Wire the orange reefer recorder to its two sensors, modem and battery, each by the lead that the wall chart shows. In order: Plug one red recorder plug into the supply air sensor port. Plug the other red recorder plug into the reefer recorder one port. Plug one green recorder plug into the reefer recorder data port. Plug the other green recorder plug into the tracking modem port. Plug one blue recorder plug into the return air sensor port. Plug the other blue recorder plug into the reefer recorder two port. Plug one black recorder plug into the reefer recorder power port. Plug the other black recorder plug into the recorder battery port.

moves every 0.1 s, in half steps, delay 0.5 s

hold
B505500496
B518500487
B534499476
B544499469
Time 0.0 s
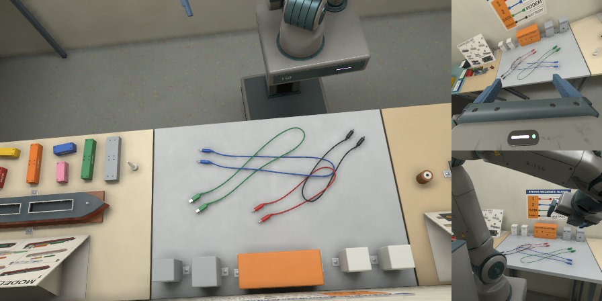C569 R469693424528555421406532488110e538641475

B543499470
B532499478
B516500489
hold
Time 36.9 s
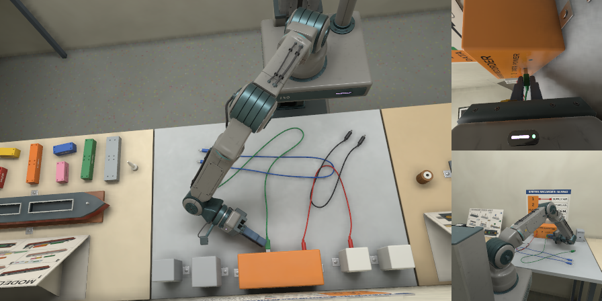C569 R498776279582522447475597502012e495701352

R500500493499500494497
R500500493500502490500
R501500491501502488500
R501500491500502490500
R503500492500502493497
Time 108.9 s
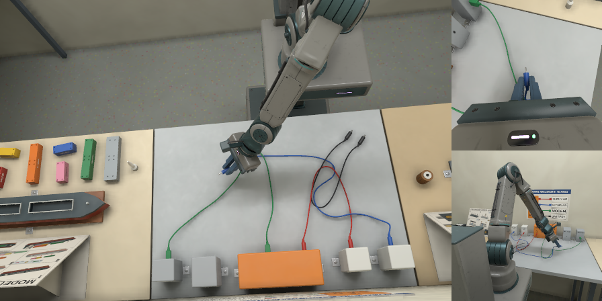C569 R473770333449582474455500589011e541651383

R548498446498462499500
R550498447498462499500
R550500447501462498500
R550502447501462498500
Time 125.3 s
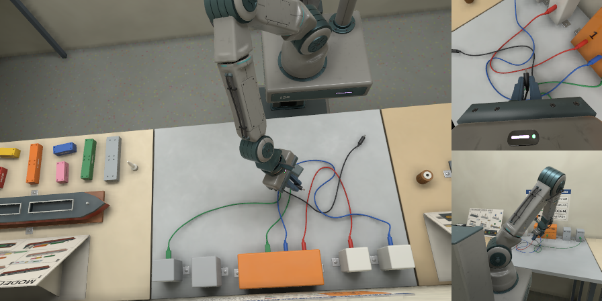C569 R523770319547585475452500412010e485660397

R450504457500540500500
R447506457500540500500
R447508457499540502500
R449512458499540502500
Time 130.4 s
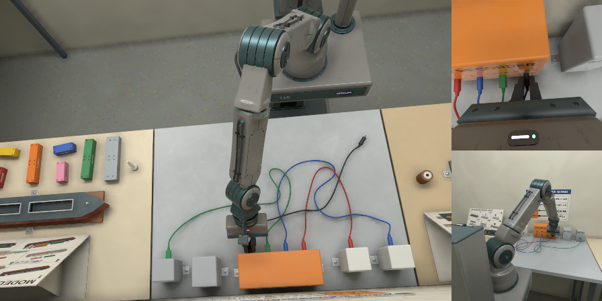C569 R487777275502585447400500496010e502669370

hold
R499496502e494498505
R501480508500498500500
R507464515500494500500
R525460527500482500500
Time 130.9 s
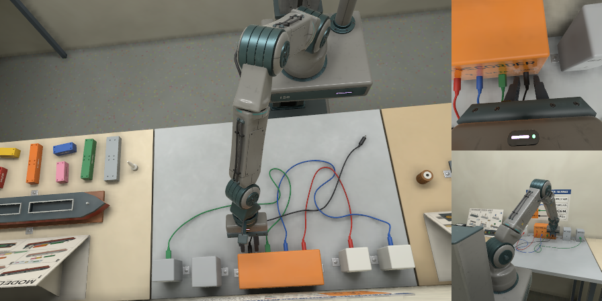C569 R487777276502585447400500496028e502668370

R542470538500468500500
R548482542500462500500
R552490540500462500500
R554498538500462500500
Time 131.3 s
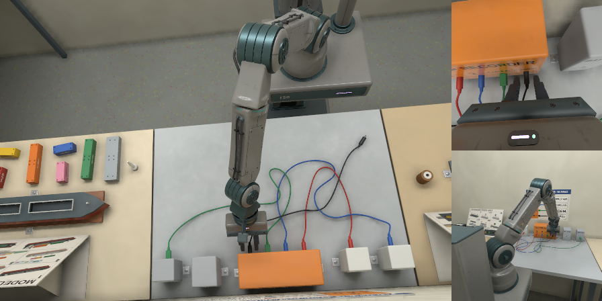C569 R487774277503585447400500495028e502668371

R554498538501462498500
R551498539501462498500
R551498539498462499500
R552500540498462499500
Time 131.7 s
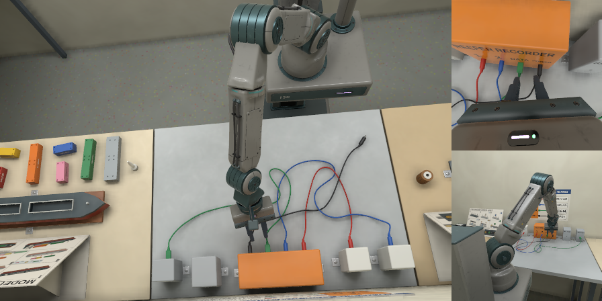C569 R496769285514585449404500474028e499662379

R552500540501462498500e478504516
R551500539501462498500e482504514
R550500541500462500500e487502511
R551498542500462500500
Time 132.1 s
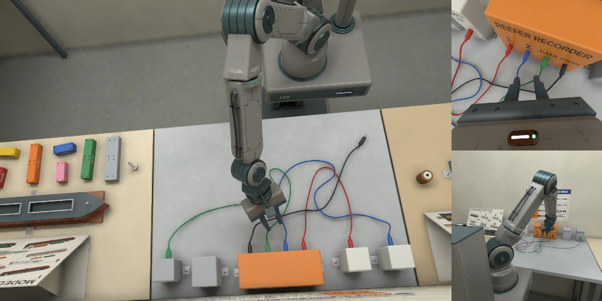C569 R507768293527585454414500448028e495661385

R551498542500462500500
R550500541501462498500
R550500541501462498500
R548500542501462498500
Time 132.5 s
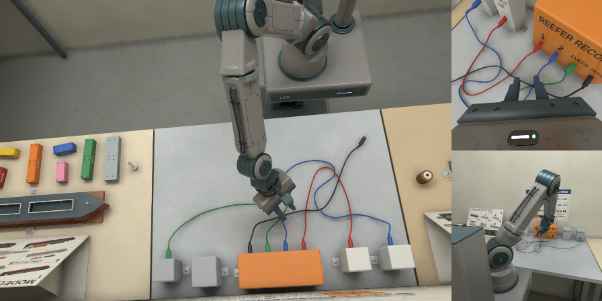C569 R518769301539585464432500427028e491661388

R550500543500462500500
R548500542500462500500
R548500542500462500500
R548500542501462498500
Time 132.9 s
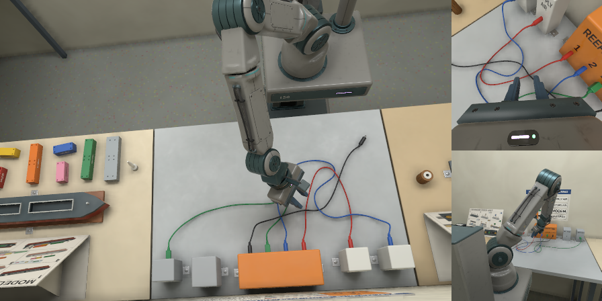C569 R528768310547585476454500411028e490661390

R548500542501462498500e500506490
R547500541500462500500e501506488
R546500543500462500500
R548500542500462500500
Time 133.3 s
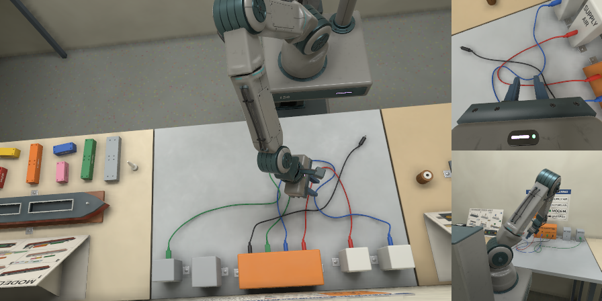C569 R538769319552585490481500402028e490661389

R547500541500462500500
R544502541500462500500
R544504541501462498500
R544506541501462498500
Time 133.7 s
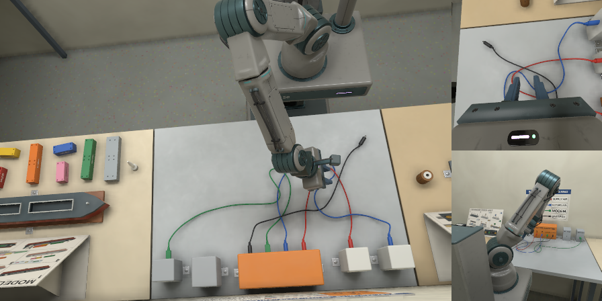C569 R548769328553585504508500400028e491662387

R544508541500464500500
R544512541500464500500
R544516539500462500500e516518464
R539522538500462500500
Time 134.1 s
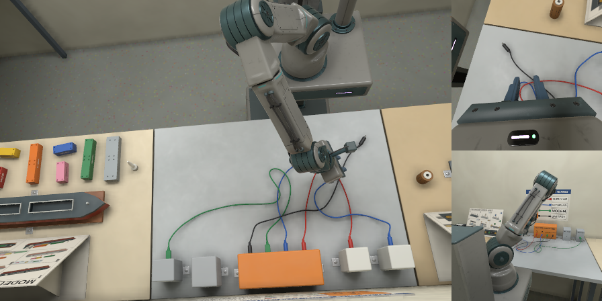C569 R558769337550585519535500406028e494662384

R535526537500464500500
R529530531500468500500
R522532524500474500500
R513528517500482500500
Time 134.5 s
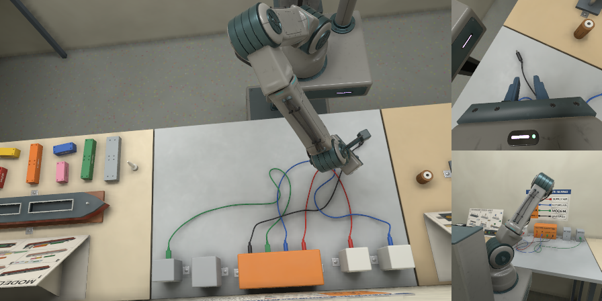C569 R567771346543584532559500419028e498664378

R506522512500490500500
R503512507500494500500
hold
R500500500
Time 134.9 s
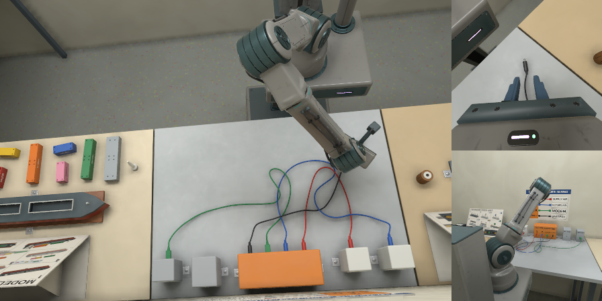C569 R574777353534584542577500437028e502668370

hold
hold
hold
R505502506
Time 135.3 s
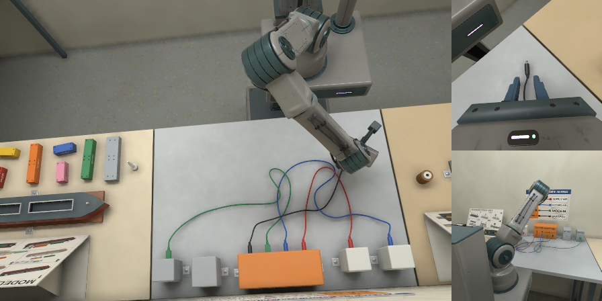C569 R575781355531584544582500443028e505671366

R511506513
R514508518500502500500
R516510519
R514516518
R512520514501500498500
R509520509
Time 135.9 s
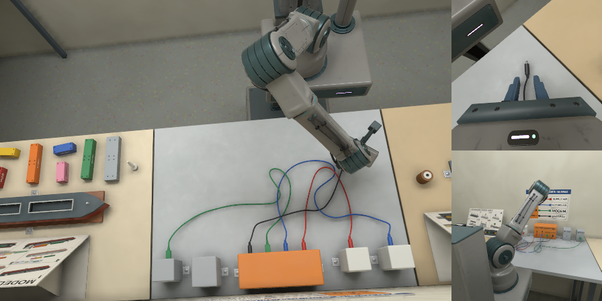C569 R576781355531584544582500443028e505671366

R504516505
R502512504
R499508502
R500504500
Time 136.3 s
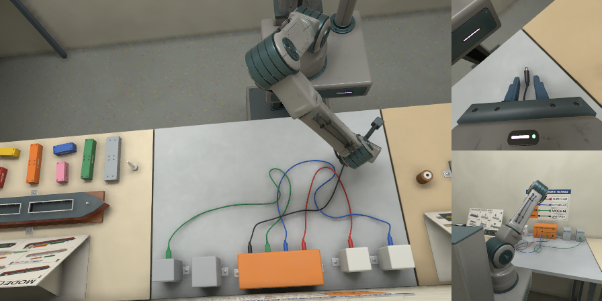C569 R579783359531584544581500442028e507672364

hold
hold
R500502500498502499472
hold
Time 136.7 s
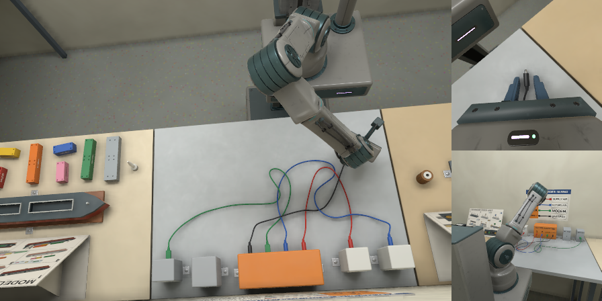C569 R580787360532584544581500442028e508674362

R500500500500500500500
R501498498
R497480498500502500500e491490513
R489460495498508499500e481476530
R470446483500520500500e468464551
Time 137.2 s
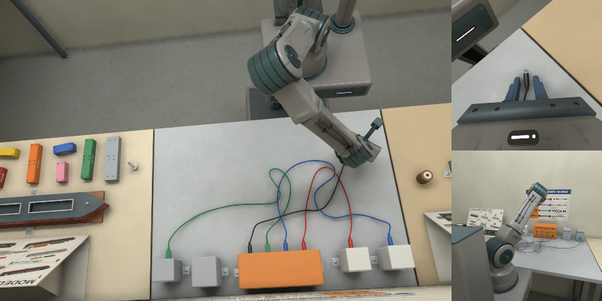C569 R580787360532584544581500441012e508674362

R451446469500532500500e458460566
R439454461500538500500e454466568
R436464462500540500500e458474561
R436476459500540500500
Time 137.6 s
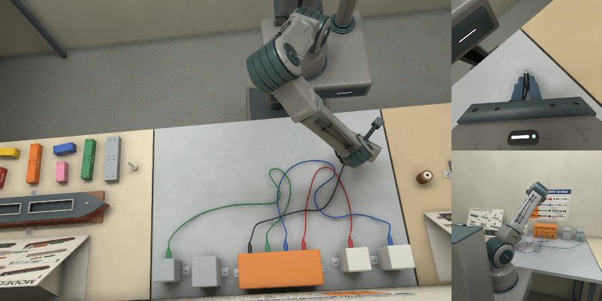C569 R580784360533584544580500441010e507673363

R434482458500540500500
R433488457500540500500
R432492458500540500500
R430496457500538500500
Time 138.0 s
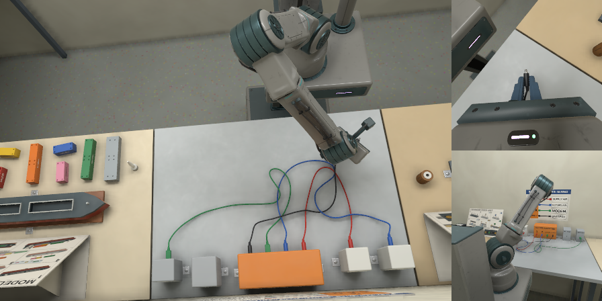C569 R569774354542584535565499424010e499665375

R428498456500540500500e473502527
R429500454500540500500e474504526
R428502456500540500500e478504524
R428500456500540500500e483504520
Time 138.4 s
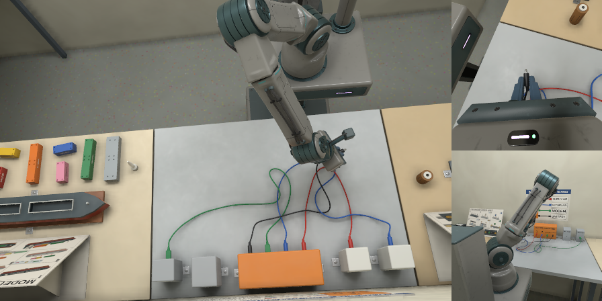C569 R556771345550584521540499408010e492662386

R428500456500540500500e483502517
R425500456500540500500e484504516
R427500458500540500500e486504512
R427500455500540500500e489504509
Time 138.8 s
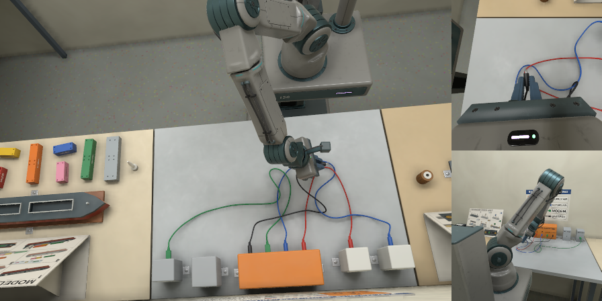C569 R541770335554584506512500401010e487662392

R428500456500540500500e490504507
R425502456499540502500e491506506
R424502458500540503500e492506504
R425500456502540501500e493506500
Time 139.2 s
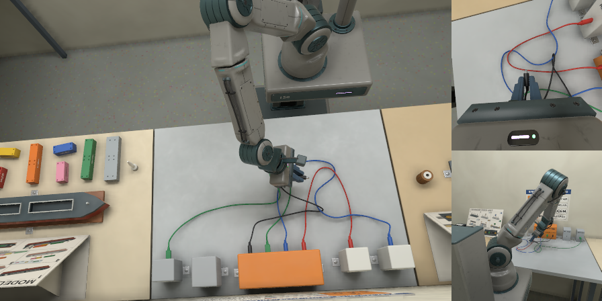C569 R525770326554584491483500401010e483662396

R425500456500540500500
R424500458500540500500
R424500458499540502500
R424500458499540502500
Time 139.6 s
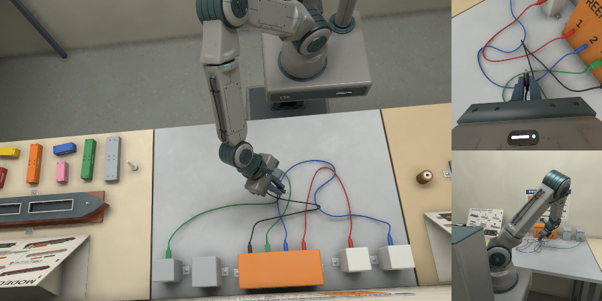C569 R510770317549584475455500411010e481664397

R423502460500540500500
R422504458500540500500
R422508458499540502500
R424510458499540502500
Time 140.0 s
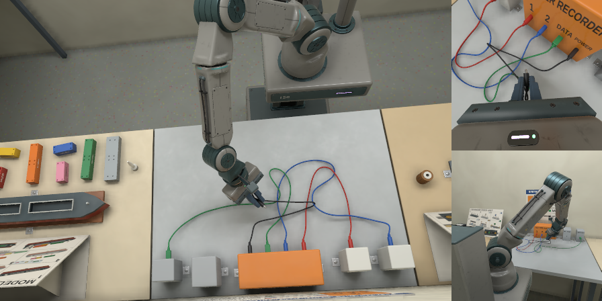C569 R494770308540584463431501427010e479665397

R425510461500540500500
R426514459502540501500
R430520457500538503500e504524461
R447520457499534502500
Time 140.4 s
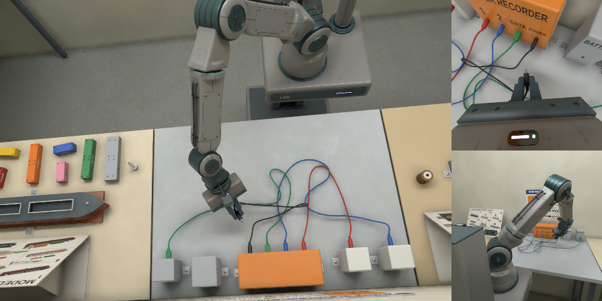C569 R478771299528584453413500450010e479667393

R463520459500528500500
R481516464500518500500
R494514471499512502500
hold
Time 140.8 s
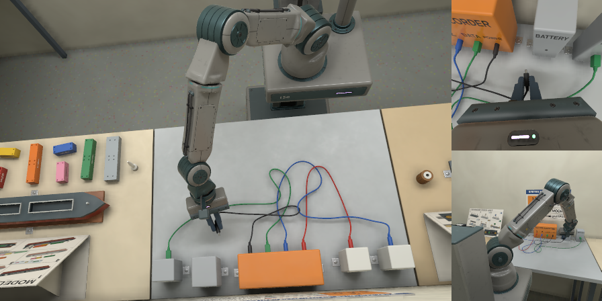C569 R462773290513584448403500477010e480670387

hold
hold
R501500498
hold
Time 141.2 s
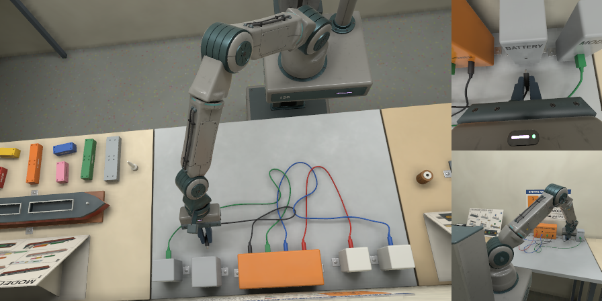C569 R455777282504584446400500494010e482676378

hold
hold
R501498496
R501496491
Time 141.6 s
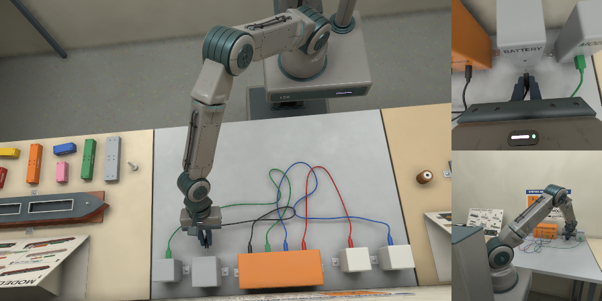C569 R455778281502584445400500496010e483676377

R501496488
R500496490
R499496492
R500496490
R501498488
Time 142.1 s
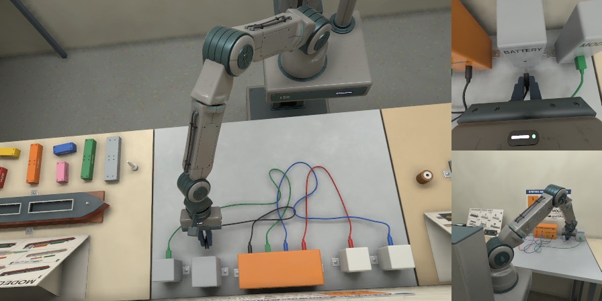C569 R455778280502584445400500496010e483676377

R501500488
R500500490500498500500
R500500490
R501500488
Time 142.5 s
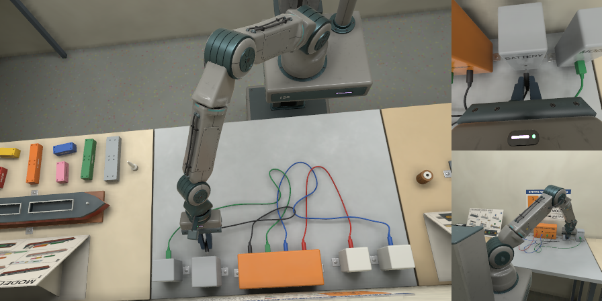C569 R455777278502584445400500495010e484677375

R500500486
R500500483
R501500481497502500500
R501502478
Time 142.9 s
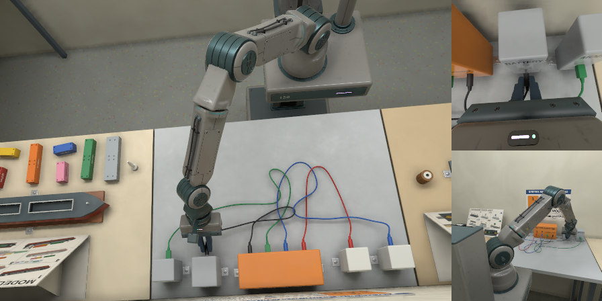C569 R456777276503584446400500495010e484678374

R499502477
hold
R502500484496500502500
R499502484
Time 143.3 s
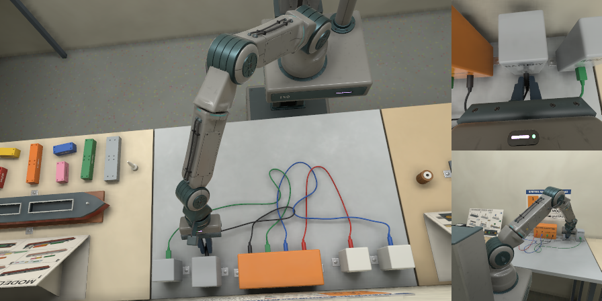C569 R456777275503584446400500494010e485679372

hold
R499500487
R499500494497500500500
R499500502
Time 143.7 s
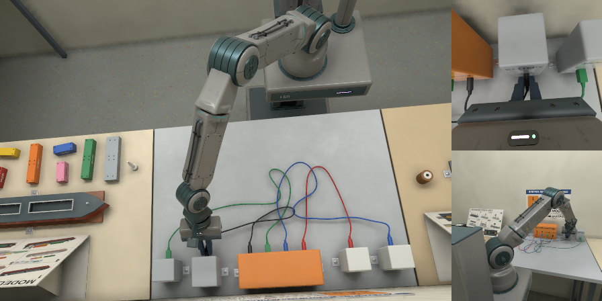C569 R456777274503584447400500495010e485680371

R500500503
R500500503500500500500
R502500504
hold
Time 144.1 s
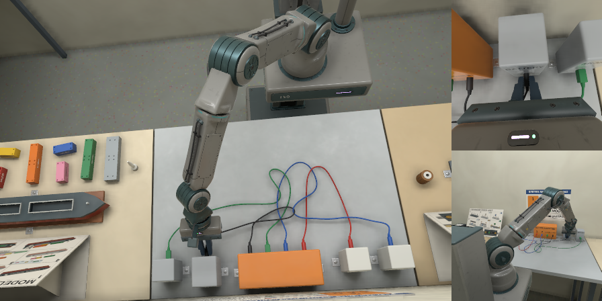C569 R456777274502584446400500495010e485679371

R499500504
hold
R500498500500500500500
hold
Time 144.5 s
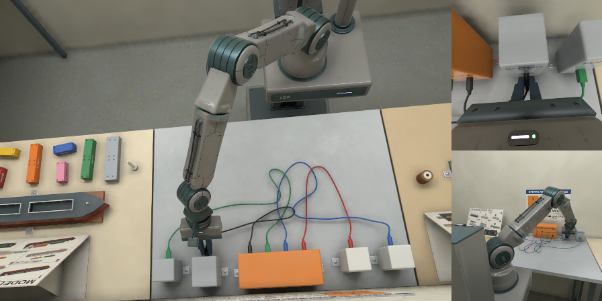C569 R456777274502584446400499495010e485679372

hold
hold
R499500502500500500529
hold
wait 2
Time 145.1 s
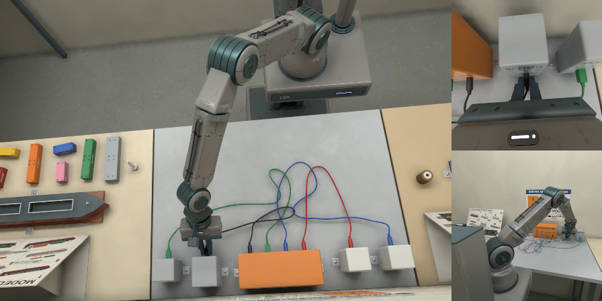C569 R456777274502584446400499495010e485679372

R503500500
hold
R502496501
R500482510
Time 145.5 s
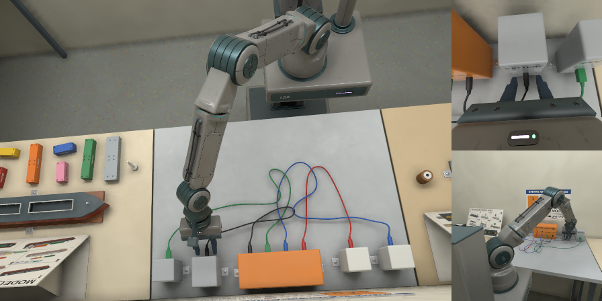C569 R455777274502584446400499495039e485679372

R499464522
R499444546
R498434568498500499500
R497432584
R496436588498498499500
